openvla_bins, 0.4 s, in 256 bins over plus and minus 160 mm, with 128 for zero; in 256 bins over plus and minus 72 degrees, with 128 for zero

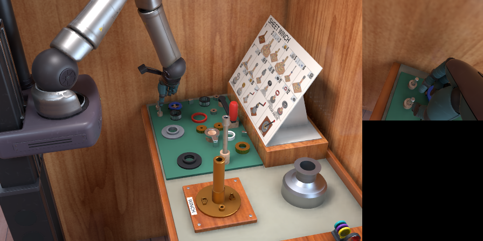R -75 -73 1643, -18 81 56, -1 -57 82, 9, tips 15 30 124, 15 64 125, 6 44 74, -10 40 66, -22 39 60. Base. Camera 954, -3 -82 -57

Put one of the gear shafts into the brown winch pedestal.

126 140 136 128 128 128 25 128 128 128 128 128 128 128 128 128 128 128 128 128 128 128 128 128 128
